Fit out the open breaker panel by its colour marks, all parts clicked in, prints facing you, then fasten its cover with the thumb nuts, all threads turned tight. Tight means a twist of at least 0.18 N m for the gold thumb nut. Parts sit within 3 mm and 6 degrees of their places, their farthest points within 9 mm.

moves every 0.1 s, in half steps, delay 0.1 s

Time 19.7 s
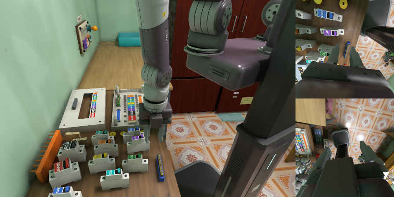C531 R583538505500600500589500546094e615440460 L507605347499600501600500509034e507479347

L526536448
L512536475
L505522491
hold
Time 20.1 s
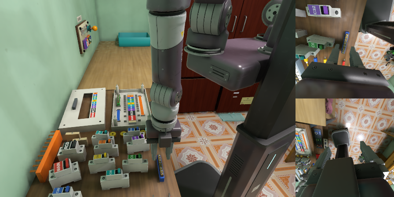C531 R583538504500600500589500546094e616440460 L511612340500600500600500509034e511485340

hold
hold
L502514501
L502530501500502500500
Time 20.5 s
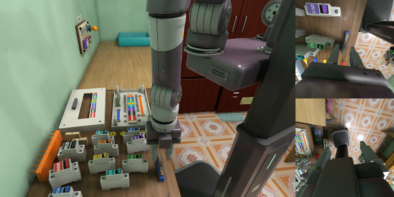C531 R583538505500600500589500546094e616440460 L511613340500600500600500509034e511486339

L502540501
L502544501
L503540502
L502530501
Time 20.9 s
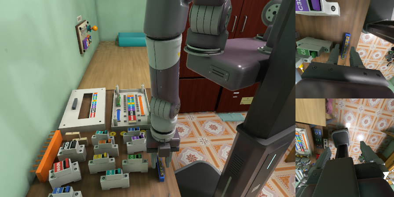C531 R583538504500600500589500546094e616440460 L511622340500600500600500508034e509496337

L501516503
hold
hold
L502498501500500500466
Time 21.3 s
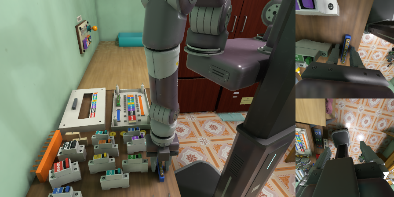C531 R583538504500600500589500546094e616440460 L511625340500600500600500508034e509498337

hold
hold
hold
L502498501
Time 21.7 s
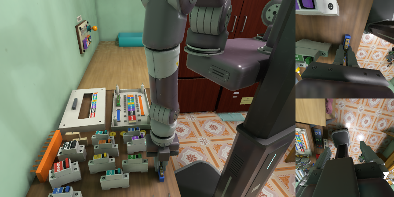C531 R583538504500600500589500546094e616440460 L511625340500600500600500508013e509498337

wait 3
L501478503
L498454503
L494432510
L489418524
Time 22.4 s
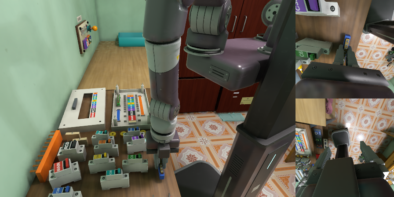C531 R583538504500600500589500546094e616440460 L510618340500600500600500508013e509490339

L475420543
L464434562
L454458575500498500500
L449478584
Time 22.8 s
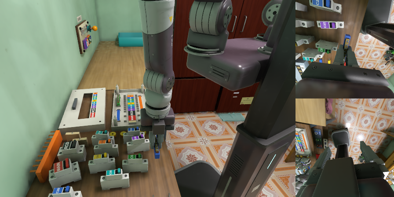C531 R583538505500600500589500546094e616440460 L504603350500600499600500508013e503476353

L447492587
L446500589502498501500
L448504590
L448504590502498501500
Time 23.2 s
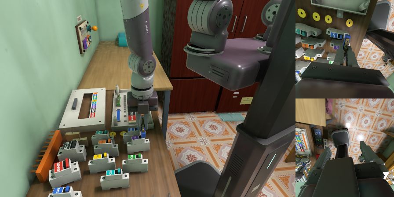C531 R583538505500600500589500546094e616440460 L492602369500600499600500510013e491475372

L447504587
L446504586
Re501500498 L446504586502498501500e470506584
L447506587
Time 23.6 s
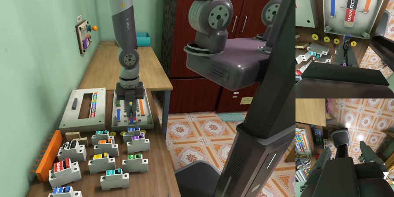C531 R583538505500600500589500546094e616440460 L479603391501600500599500511013e485477391

L447512587500498500500
Re499500502 L448520583e492528569
L453536574
L464550562501498503500
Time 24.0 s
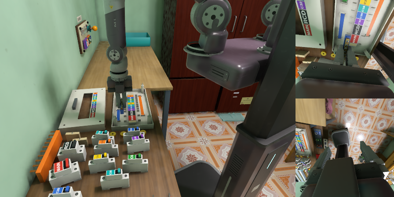C531 R583538505500600500589500546094e616440460 L469607406501600500599499512013e481483406

L480550539
L490540517
L498522503
hold
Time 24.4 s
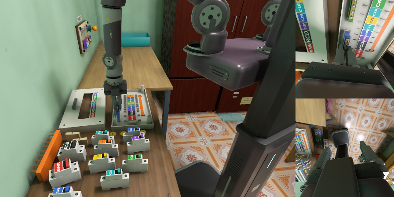C531 R583538505500600500589500546094e616440460 L465616414500600500599500513013e479491410

hold
hold
L503510502
L503520502500502500500
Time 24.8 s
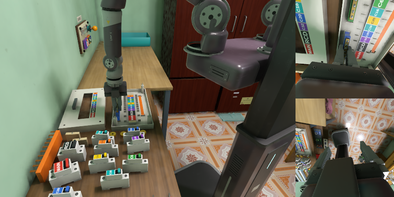C531 R583538505500600500589500546094e616440460 L465617414500600500599500513013e478492410

L502524501
L503524499
L503520499
L504516500
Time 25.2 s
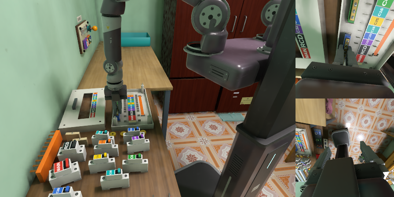C531 R583538505500600500589500546094e616440460 L465623414500600500599500512013e477497411

L502514501
L503520499
L503520499
hold
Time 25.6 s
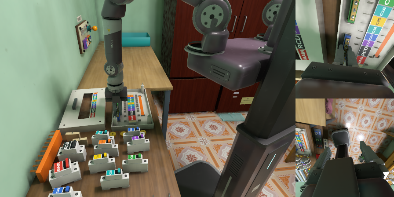C531 R584538505500600500589500546094e615440460 L465623414499600501599501512013e477498411

L503512499
L503506499
L503500499
L502494501
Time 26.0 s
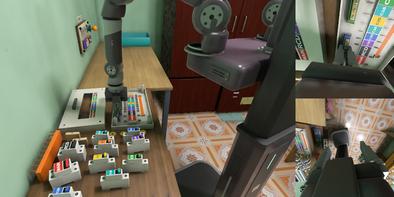C531 R583538505500600500589500546094e616440460 L465623414499600501599500512013e477498411

hold
L502492501
hold
hold
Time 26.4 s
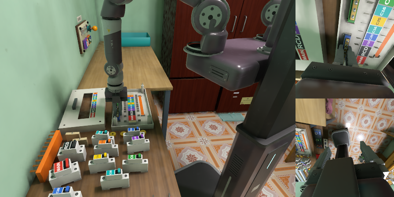C531 R583538505500600500589500546094e616440460 L465623414500600500599500512013e477498411

L502492501498500499510
L502492501498500499506
L503494499
hold
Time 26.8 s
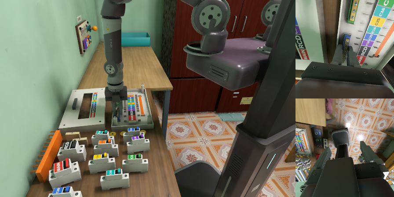C531 R583538505500600500589500546094e616440460 L465623414500600500599500512019e477497411

L501488498
L503470499
L499446497
L497424494
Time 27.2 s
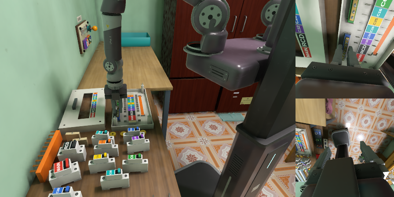C531 R583538505500600500589500546094e616440460 L465617414500600500599500512019e479492411

L484422479500500500540
L467438460
L451460441
L439484430
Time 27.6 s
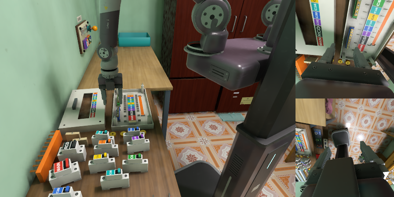C531 R583538505500600500589500546094e616440460 L458604406500600500599500512059e481481403

L435500425
L432504422500500500500
L434504423
L434504423
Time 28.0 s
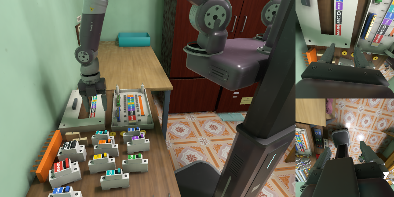C531 R583538505500600500589500546094e616440460 L444604390501600500599499512059e477486391

L436506424498500503500
L436508426499500506500
L447512439498500511500
L461516459497500512500
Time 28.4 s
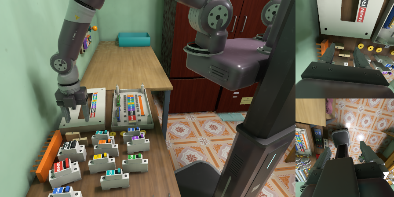C531 R583538505500600500589500546094e616440460 L430606375497600500599503512059e474494382

L479514476497500512500
hold
hold
hold
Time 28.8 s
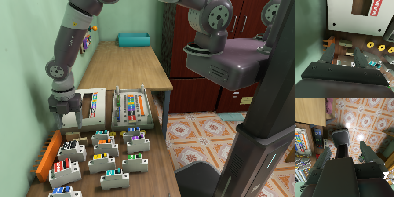C531 R583538505500600500589500546094e616440460 L428608372492600499599508512059e474496381

hold
L501512498
L501528498
L503540499
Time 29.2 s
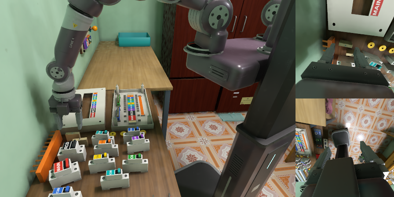C531 R583538505500600500589500546094e616440460 L427611372492600499599508512059e473498380

L504544500
L503540499499500502500
L503530499
L503514499
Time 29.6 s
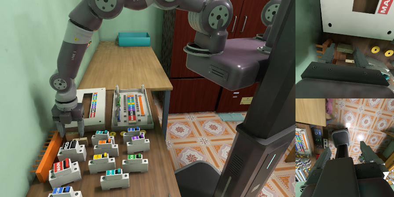C531 R583538505500600500589500546094e616440460 L427620372492600499599508512059e472506380

hold
hold
L502498501500500500460
L502498501500500500460
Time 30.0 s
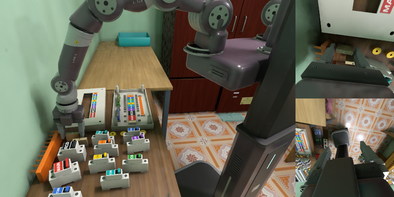C531 R583538505500600500589500546094e616440460 L428620372492600499599508512050e472506380

L503498499500500500490
L503504499500500500490
L503504499500500500490
hold
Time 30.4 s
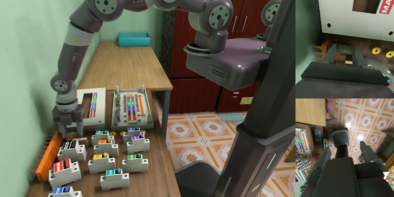C531 R583538505500600500589500546094e616440460 L427620372492600499599508512049e472506380

hold
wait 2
L506482501501500498500
L513458505501500494500
L530430513502500492500
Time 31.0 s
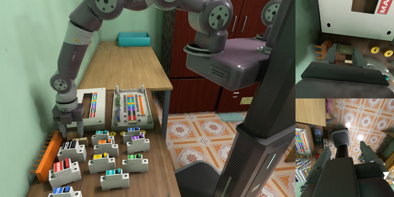C531 R583538505500600500589500546094e616440460 L428616373494600499599506512049e472503381

L555422525502500489500
L577432538501500491500
L591450546501500494500
L599466548
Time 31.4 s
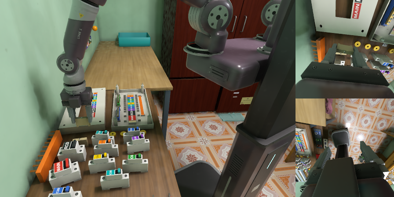C531 R583538505500600500589500546094e616440460 L443603380499600500599501512049e478485385

L601478549500500496500
L603484550
L603486550501500498500
L603494550502500501500
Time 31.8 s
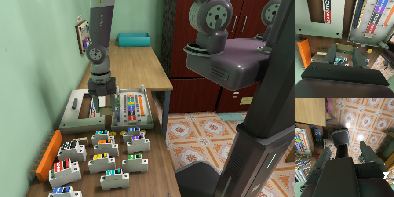C531 R583538505500600500589500546094e616440460 L463600390500600500599500512049e484476392

L601508549501500503500
L584534542500500504500
L564556530498500508500
L538558518499500509500
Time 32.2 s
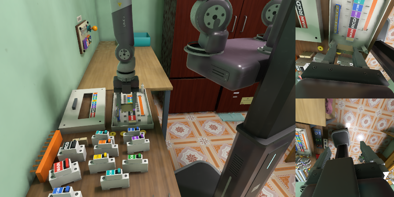C531 R583538505500600500589500546094e616440460 L481606399496600499599504512049e485480400

L517546507500500507500
L506524501
L503506499501500503500
hold
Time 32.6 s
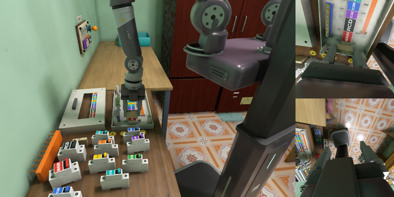C531 R583538505500600500589500546094e616440460 L483613400492600499599508512049e484487401

hold
L502506501501500494500
L502516501502500485500
L503522499501498487500
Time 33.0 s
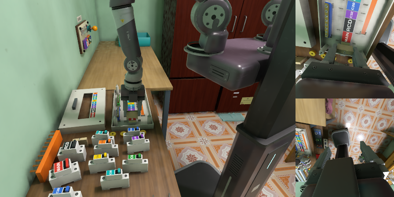C531 R583538505500600500589500546094e616440460 L483615401498600500599502512049e482488401

L503524499
L503522499
L503520499
L503518499
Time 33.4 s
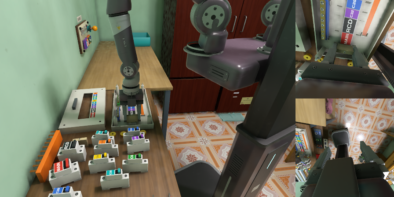C531 R583538505500600500589500546094e616440460 L483619400499600500599501513049e481493401

L503522499
L503522499
hold
L503516499
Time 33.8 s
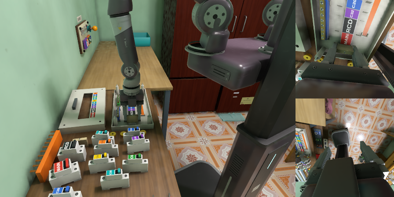C531 R584538505500600500589500546094e615440460 L483619400499600500599501513048e481493401

L503510499
L503504499
L503498499
hold
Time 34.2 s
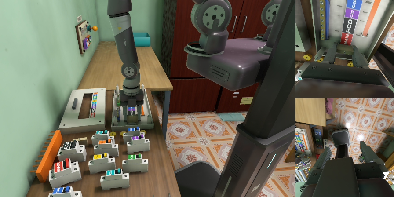C531 R583538505500600500589500546094e616440460 L483619400499600500599501513048e481493401

hold
hold
L503486499
L503474499
L503464499
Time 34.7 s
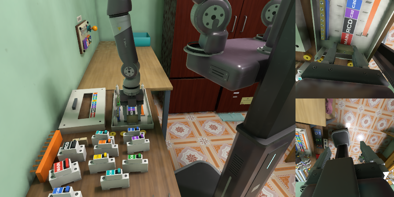C531 R583538505500600500589500546094e616440460 L483619401499600500599501513048e481490401

L504472498501500498500
L503486499
hold
L503498499
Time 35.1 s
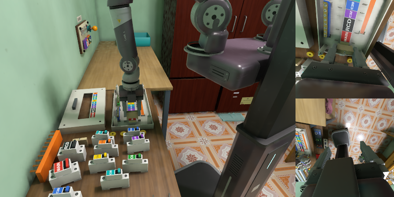C531 R583538505500600500589500546094e616440460 L483614400500600500599500513048e482487400

L503498499
hold
hold
hold
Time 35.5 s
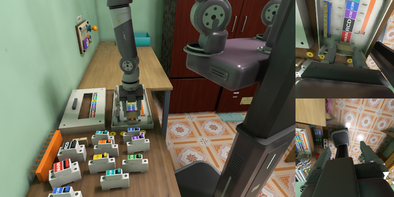C531 R583538505500600500589500546094e616440460 L483614400500600500599499513048e482487400

L503498499
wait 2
L503510499500502500500
L503520499
L501524498
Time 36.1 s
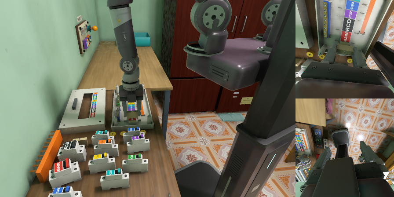C531 R583538505500600500589500546094e616440460 L483615400501600500599499512048e482489400

L501522498
L500520500
L503518499
L503520499
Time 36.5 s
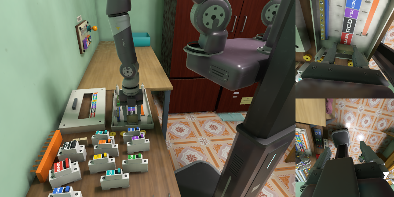C531 R583538505500600500589500546094e615440460 L483619400500600500599500512049e481493401

L504526498
L504528498
L504526498
L504520498
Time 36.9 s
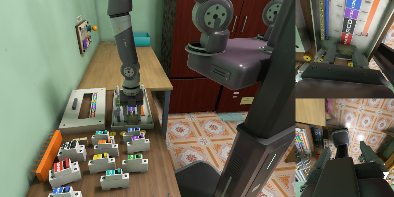C531 R584538505500600500589500546094e615440460 L483619400499600500599501512049e480493400

L504512498
L504506498
L504500498
L504498498
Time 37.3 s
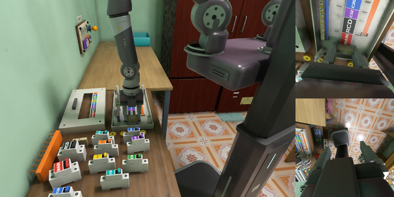C531 R583538505500600500589500546094e616440460 L483619400499600500599501512048e481493400

hold
hold
L504486498
L504474498
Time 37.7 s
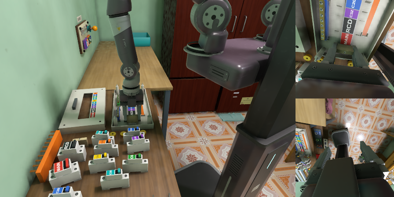C531 R583538505500600500589500546094e616440460 L483619400500600500599500512048e481493400

L504464498
L503472499
L502486501
hold
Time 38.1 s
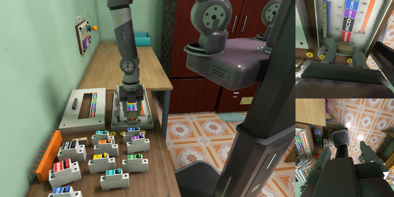C531 R583538505500600500589500546094e616440460 L483614400500600500599500512048e482487400

hold
hold
L503510499
L503520499
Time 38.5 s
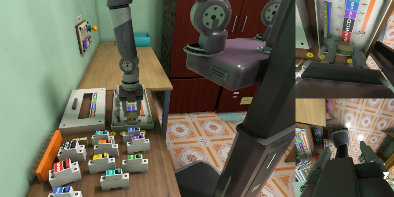C531 R583538505500600500589500546094e616440460 L483616400501600500599499512048e482488400

L501524498
L501524498
L502522501
L503518499
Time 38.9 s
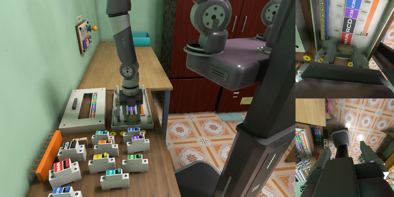C531 R583538505500600500589500546094e616440460 L483619400500600500599500512049e481493400

L503522499500500500500
L503530499
hold
L496502500500500500500
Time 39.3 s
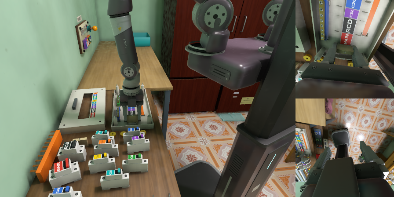C531 R584538505500600500589500546094e615440460 L483620400499600500599501512049e480494401

hold
hold
hold
hold
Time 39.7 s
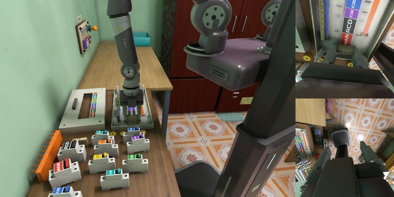C531 R583538505500600500589500546094e616440460 L483620400499600500599501512048e481493401

L496498500
L496496500
hold
hold
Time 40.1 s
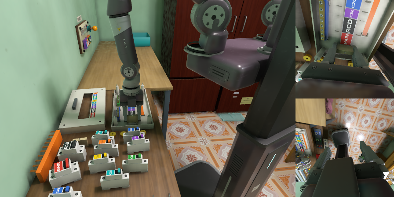C531 R583538505500600500589500546094e616440460 L483620400499600500599501512048e481493401

L496496500500500500512
hold
hold
hold
L503494499
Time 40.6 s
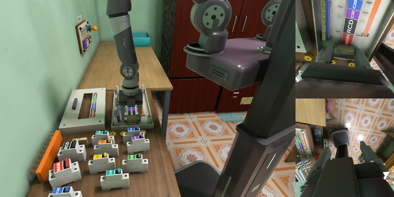C531 R583538505500600500589500546094e616440460 L482619401499600500599501512060e481493401

L502476497
L497456489
L484438472501496498500
Re499500502 L471432451501492498507e509436452
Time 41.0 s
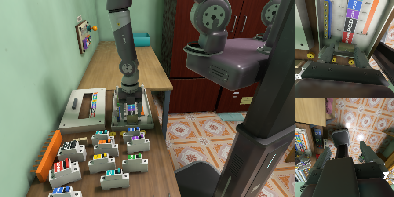C531 R583538505500600500589500546094e615440460 L481613399499600500599501513060e483485397

L456446428498490499500e506452437
L446466413498490499500e506474430
L440484408501488498500e502496429
L437492406500488500500
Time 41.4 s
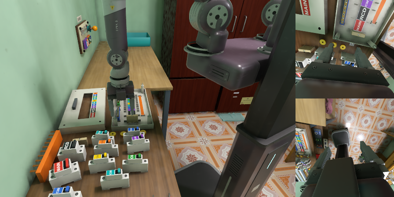C531 R583538505500600500589500546094e616440460 L471603383500600500598500520068e484478383

L439498405500488500500
L439498405499488502500
L439498405499488502500
L440498403497488501500
